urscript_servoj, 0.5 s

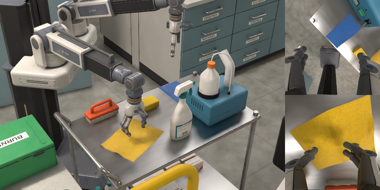R joints 32 89 141 -1 -89 100, 522 -475 897, -1 -1 -100, -68 -73 2, 65, tips 0 -47 146, 12 36 147, -12 35 147. L joints -19 106 224 0 -106 109, 637 -32 1079, 0 0 -100, 0 -100 0, 126, tips 0 75 145, 12 -74 147, -12 -74 147. Torso joints 641. Camera 818 -1812 2020, -16 81 -57, 98 18 -1
servoj([0.5650, 1.5562, 0.141, -0.0200, -1.5593, 1.7530]) # right
rq_move(123) # right
set_thumb([0.000, -0.047, 0.146]) # right
set_index([0.012, 0.036, 0.147]) # right
set_middle([-0.012, 0.035, 0.147]) # right
servoj([-0.3317, 1.8444, 0.224, -0.0007, -1.8452, 1.9027]) # left
rq_move(0) # left
set_thumb([0.000, 0.075, 0.145]) # left
set_index([0.012, -0.074, 0.147]) # left
set_middle([-0.012, -0.074, 0.147]) # left
set_torso([0.641])

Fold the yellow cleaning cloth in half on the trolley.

servoj([0.4609, 1.5549, 0.139, -0.0177, -1.5598, 1.6261]) # right
rq_move(190) # right
set_thumb([0.000, -0.027, 0.146]) # right
set_index([0.012, 0.021, 0.147]) # right
set_middle([-0.012, 0.020, 0.147]) # right
